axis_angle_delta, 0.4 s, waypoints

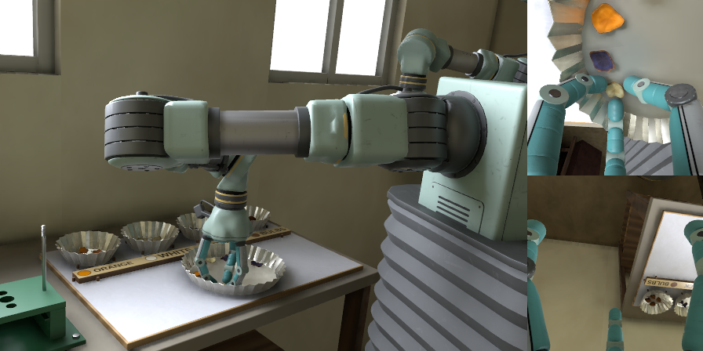R 448 -64 259, 0 0 -100, 0 100 0, 142, tips 0 -82 147, 71 41 147, -71 41 147. L 308 389 29, -4 2 -100, 81 -58 -4, 22, tips 0 19 146, 16 -9 147, -17 -9 146. Base. Camera -560 646 468, 91 -33 -24, -32 -94 9

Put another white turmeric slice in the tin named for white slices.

right position: 0.0 0.0 0.0; rotation: 0.44 0.90 -0.02 0.1
left position: 0.0 0.0 -0.1; gripper: 1.3; thumb: 0.0 -0.4 0.0; index: -0.4 0.2 0.0; middle: 0.4 0.1 0.0
base: 0.0 0.0 0.0
